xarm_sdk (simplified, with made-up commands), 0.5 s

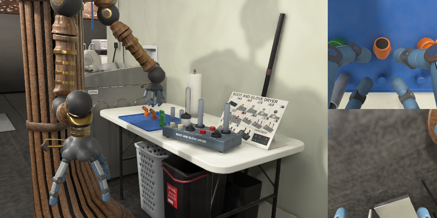R 301 -599 92, 0 0 -100, 42 91 0, 195, tips 0 -110 179, 109 0 179, 0 109 179, -109 0 179. L 248 749 121, 0 0 -100, -100 0 0, 54, tips 0 37 179, 37 0 179, 0 -37 179, -36 0 179. Base. Camera 720 -1440 547, -17 96 -20, 98 18 2
right.set_servo_cartesian([301.1, -599.4, 92.3, 180.0, 0.0, 155.1])
right.set_gripper_position(850)
right.move_thumb(0.0, -109.6, 178.9)
right.move_index(109.4, 0.0, 179.0)
right.move_middle(0.0, 109.4, 179.0)
right.move_ring(-109.4, 0.0, 179.0)
left.set_servo_cartesian([247.6, 748.8, 121.5, 179.8, 0.0, -90.1])
left.set_gripper_position(233)
left.move_thumb(0.0, 36.6, 178.7)
left.move_index(36.8, 0.0, 179.2)
left.move_middle(-0.3, -36.6, 178.8)
left.move_ring(-36.4, -0.1, 179.2)
base.move(0.0, 0.0, 0.0)

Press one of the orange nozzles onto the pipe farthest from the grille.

right.set_servo_cartesian([300.9, -599.3, 92.5, 179.9, 0.0, 155.1])
left.set_servo_cartesian([246.7, 748.9, 68.8, 179.8, -0.1, -90.3])
left.set_gripper_position(232)
left.move_thumb(0.0, 36.7, 178.7)
left.move_index(36.9, 0.0, 179.1)
left.move_middle(-0.3, -36.7, 178.8)
left.move_ring(-36.9, -0.1, 179.2)
base.move(0.1, 0.1, 0.0)
